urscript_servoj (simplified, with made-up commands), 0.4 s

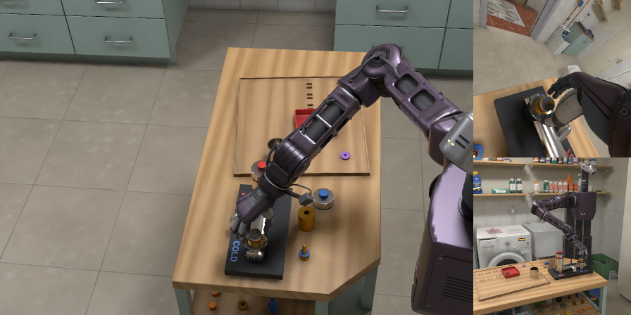R joints 86 56 -116 109 59 -28 26, 473 -152 93, 0 0 -100, 72 69 0, 40, tips 13 13 105, 20 66 106, 5 65 105, -8 34 55, -18 33 50. Torso joints 762. Base. Camera 118 745 1319, 27 -64 -72, -94 -34 -6
servoj([1.4967, 0.9782, -2.0315, 1.9064, 1.0342, -0.4804, 0.4554])
rq_move(128)
set_thumb([0.013, 0.013, 0.105])
set_index([0.020, 0.066, 0.106])
set_middle([0.005, 0.065, 0.105])
set_ring([-0.008, 0.034, 0.055])
set_little([-0.018, 0.033, 0.050])
set_torso([0.762])
set_base([0.000, 0.000, 0.0000])

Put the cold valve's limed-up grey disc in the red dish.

rq_move(163)
set_thumb([0.013, 0.018, 0.105])
set_index([0.020, 0.060, 0.106])
set_middle([0.005, 0.060, 0.105])
